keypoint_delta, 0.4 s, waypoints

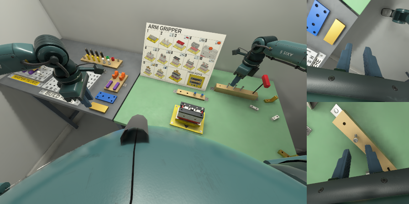R 437 471 460, 0 100 0, 75 0 66, 30. L -249 381 273, 0 100 0, 11 0 -99, 24. Base. Head -6 55. Camera 563, 0 82 58, 100 0 0

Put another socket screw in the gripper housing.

R487519515501500499501500500 L500500500 B500500500 E500500
